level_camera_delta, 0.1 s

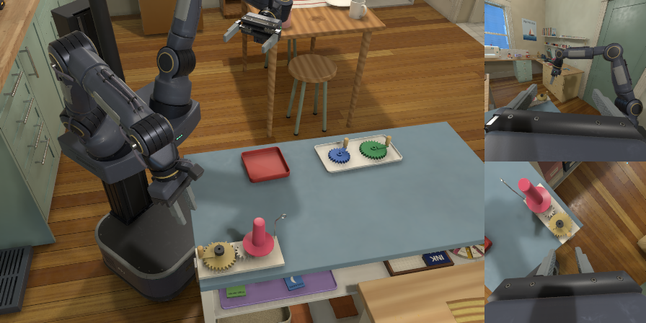R -136 752 647, 23 97 -9, -45 2 -89, 38. L 5 547 1086, -48 7 -87, -88 -4 48, 110. Base. Camera 1786, -1 68 74, 100 1 0

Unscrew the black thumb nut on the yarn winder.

R543531489507506514500 L500500500500500500500 B500500500
